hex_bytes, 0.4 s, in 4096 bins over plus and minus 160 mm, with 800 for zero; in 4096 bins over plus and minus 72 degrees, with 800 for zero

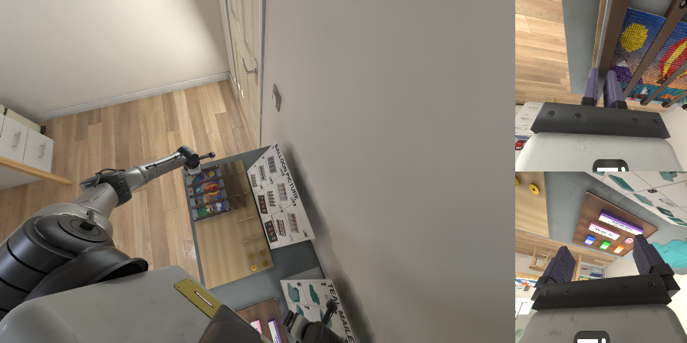R 128 719 -244, -17 98 -13, 79 6 -61, 94. L -311 921 364, 0 100 0, 29 0 -96, 13. Base. Camera 1796, 0 93 36, 100 0 0

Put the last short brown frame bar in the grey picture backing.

80080080080080080000080B7EC813800800800FFF800800800
